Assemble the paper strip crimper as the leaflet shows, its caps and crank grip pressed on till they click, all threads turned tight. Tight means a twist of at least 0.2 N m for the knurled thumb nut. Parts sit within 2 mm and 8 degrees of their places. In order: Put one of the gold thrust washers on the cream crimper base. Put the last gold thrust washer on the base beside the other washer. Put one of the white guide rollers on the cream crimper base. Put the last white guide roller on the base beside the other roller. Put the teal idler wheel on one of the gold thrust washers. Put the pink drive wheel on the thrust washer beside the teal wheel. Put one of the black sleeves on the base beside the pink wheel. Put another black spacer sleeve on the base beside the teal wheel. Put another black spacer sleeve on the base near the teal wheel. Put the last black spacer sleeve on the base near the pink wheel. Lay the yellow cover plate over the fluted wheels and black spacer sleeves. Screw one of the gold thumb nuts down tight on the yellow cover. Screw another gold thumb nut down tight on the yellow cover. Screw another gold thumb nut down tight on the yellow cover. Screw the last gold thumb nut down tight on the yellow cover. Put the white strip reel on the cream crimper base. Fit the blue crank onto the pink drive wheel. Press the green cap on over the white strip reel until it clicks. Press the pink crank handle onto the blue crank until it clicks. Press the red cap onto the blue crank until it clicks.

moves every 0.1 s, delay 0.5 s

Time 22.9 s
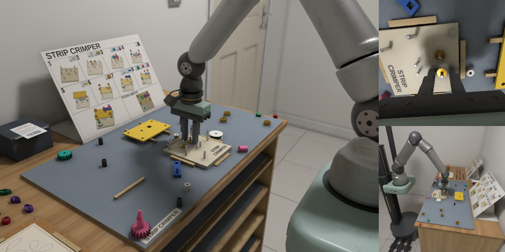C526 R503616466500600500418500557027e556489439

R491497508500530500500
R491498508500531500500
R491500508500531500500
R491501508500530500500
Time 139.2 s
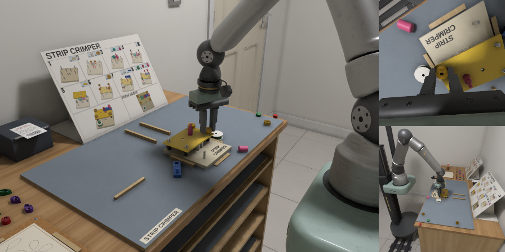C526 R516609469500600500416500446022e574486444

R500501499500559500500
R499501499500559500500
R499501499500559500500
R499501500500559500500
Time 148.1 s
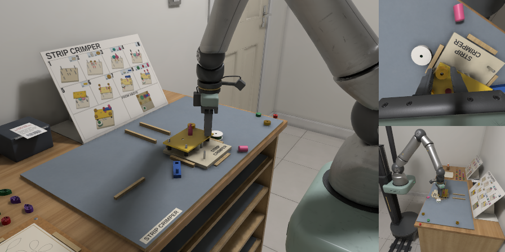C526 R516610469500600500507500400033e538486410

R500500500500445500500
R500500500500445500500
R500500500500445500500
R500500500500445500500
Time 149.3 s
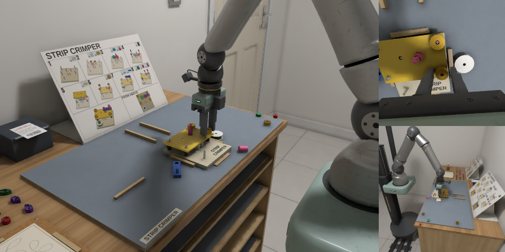C526 R516610469500600500551500586033e556481426

R500500500500445500500
R500500500500445500500
R500500500500444500500
R500500500500444500500
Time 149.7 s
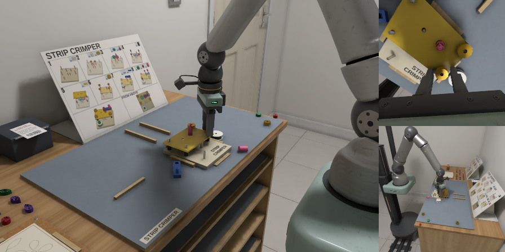C526 R516610469499600500469500595033e562482432

R500501500500449500486
R500500500500469500500
hold
R500500500500499500492
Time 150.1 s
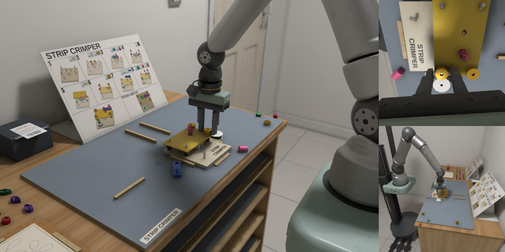C526 R516610469500600500408500540033e567483437

hold
hold
R500500500500523500500
R500500500500547500500
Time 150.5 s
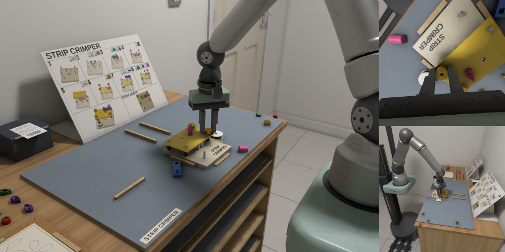C526 R516610469500600500404500472023e572485442

R500500500500555500500
R500500500500555500500
R500500500500555500500
R499500500500552500500
R499500500501540500500
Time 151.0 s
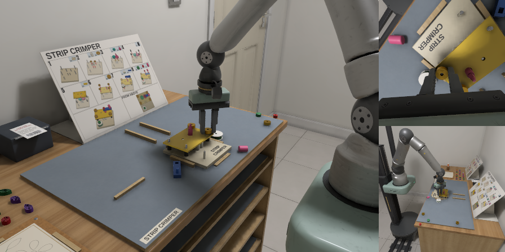C526 R516610469500600500401500484023e571485442

R500500500500526500500
R500500500500519500500
R500500500500518500500
R499500500500518500500
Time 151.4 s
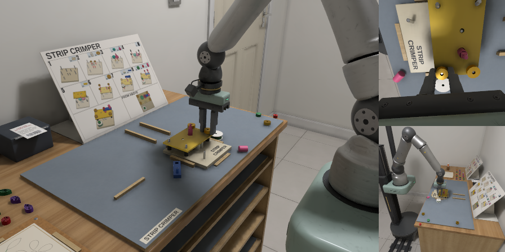C526 R516610469500600499423500563023e566483436

R499500500500520500500
R500500500500533500500
R500500500500545500500
R500500500500539500500
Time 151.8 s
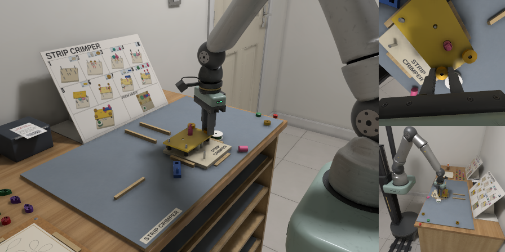C526 R516610469500600500460500592023e562482433

R499500500500526500500
R500500500500519500500
R500500500500518500500
R500500500500518500500
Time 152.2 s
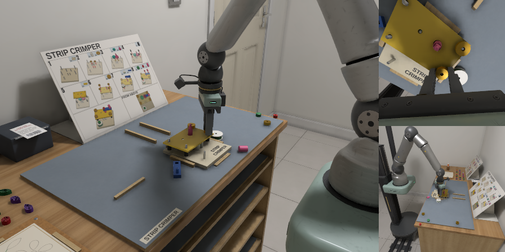C526 R516610469500600500497500600023e560482430

R500500500500521500500
R500500500500534500500
R500500500500547500500
R500500500500553500500
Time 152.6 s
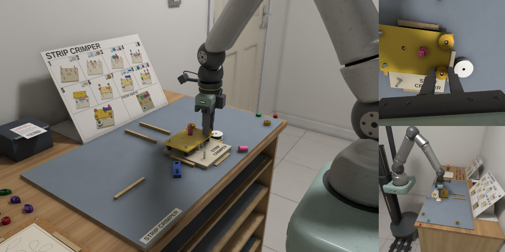C526 R516610469500600500542500591023e557481427

R500500500500555500500
R500500500500555500500
R500500500500555500500
R500500500500555500500
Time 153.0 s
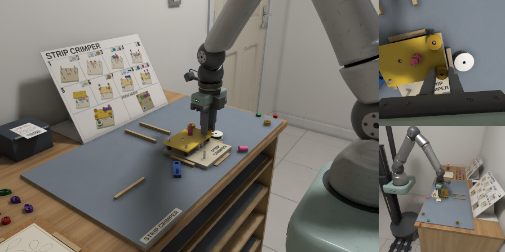C526 R516610469500600500573500568023e554482425

R500500500500553500500
R500500500500541500500
R500500500500498500500
hold
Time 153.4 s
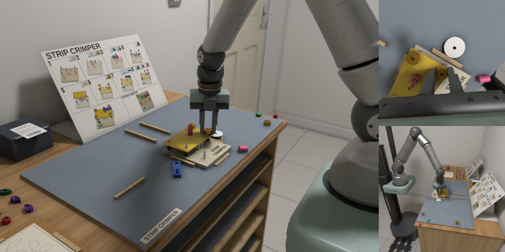C526 R516610469500600500600500492023e549482419

hold
hold
hold
R500500500500519500500
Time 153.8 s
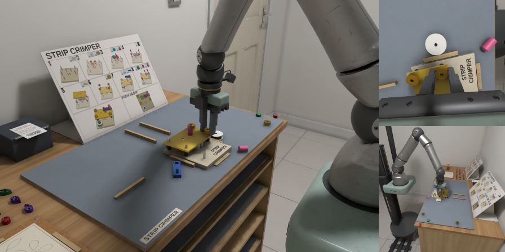C526 R516610469500600500572500431024e543484415

R500500500500538500500
R500500500500546500500
R500500500500484500500
R500500500500464500500
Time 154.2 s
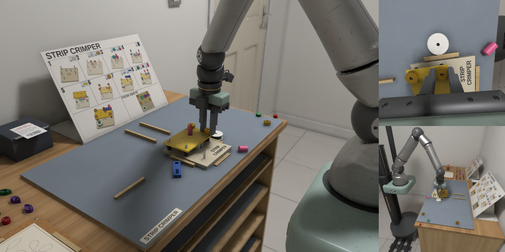C526 R516610469500600500578500438023e544483416

hold
hold
hold
R500500500500499500510
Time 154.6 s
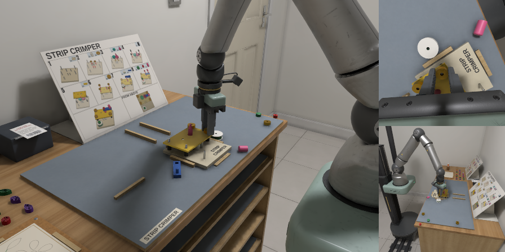C526 R516610469500600500543500410024e541484413

R500500500500499500509
hold
hold
R500496500
R500489500500499500500
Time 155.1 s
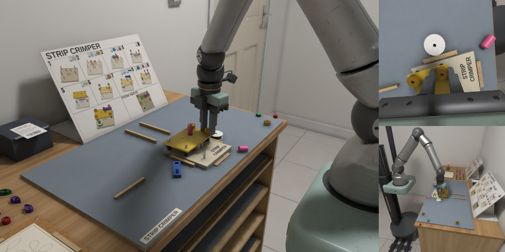C526 R516610469500600500568500427023e543484415

R505485503500492500500
R516487510500481500500
R528493519500470500500
R537500525500461500500
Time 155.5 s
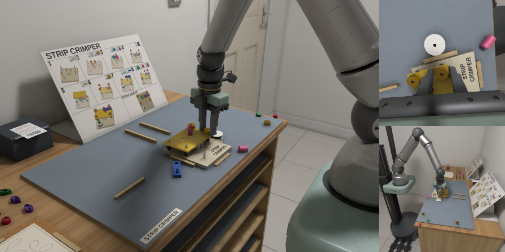C526 R516610469500600500569500428032e543484415

R542504528500456500509
R543506529500455500500
R544506529500454500500
R544507529500454500500
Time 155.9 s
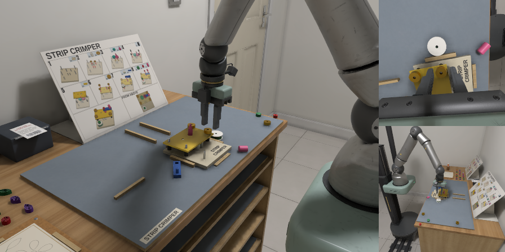C526 R519604471500600500579500438032e548481415

R544507529500454500500
R543507529500455500500
R542507528500456500500
R539508525500458500500
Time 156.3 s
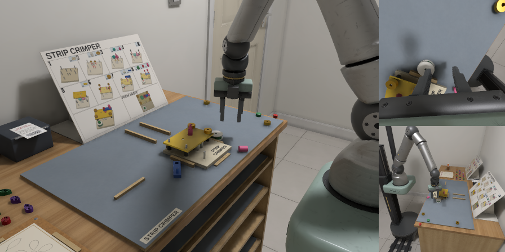C526 R534605481500600500599500488041e559480426

R531509520501466500500
R519510513501477500500
R509508506500487499500
R503504502500494499500
